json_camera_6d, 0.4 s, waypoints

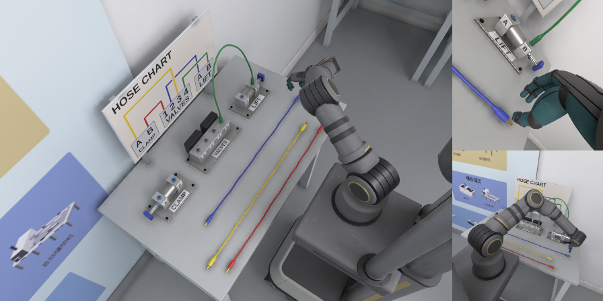R 282 -246 1389, 12 42 90, -82 -47 33, 26, tips 13 20 104, 20 59 105, 5 59 105. Base. Camera 1152, -7 -50 -86
{"arm": {"position": [0.282, -0.246, 1.389], "rotation": [-0.559, 0.778, -0.287, -0.820, -0.467, 0.331], "gripper": 0.026, "thumb": [0.013, 0.020, 0.104], "index": [0.020, 0.059, 0.105], "middle": [0.005, 0.059, 0.105]}, "base": [0.000, 0.000, 0.000]}

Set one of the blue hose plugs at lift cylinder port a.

{"arm": {"position": [0.295, -0.215, 1.431], "rotation": [-0.566, 0.773, -0.285, -0.815, -0.473, 0.335], "gripper": 0.026, "thumb": [0.013, 0.020, 0.104], "index": [0.020, 0.059, 0.105], "middle": [0.005, 0.059, 0.105]}, "base": [0.000, 0.000, 0.000]}
